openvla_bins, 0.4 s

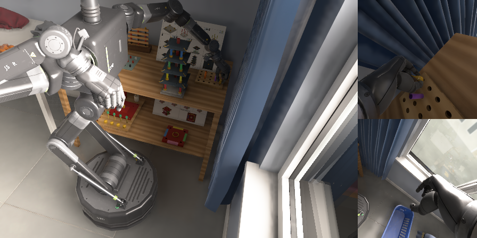R -203 -39 769, -8 71 70, 98 17 -6, 23, tips 15 20 125, 15 73 125, 7 44 74, -10 40 66, -22 39 59. L 258 -236 1619, -8 71 70, -86 -40 31, 5, tips 15 -32 125, 15 -60 126, 6 -44 71, -10 -40 63, -21 -39 56. Base. Camera 1757, 8 -71 -70

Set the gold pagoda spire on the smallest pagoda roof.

128 128 128 128 128 128 62 128 128 128 128 128 128 128 128 128 128 128 128 128 128 128 122 87 85 127 142 143 0 128 128 128 128 128 128 128 128 126 128 128 126 128 128 127 128 128 128
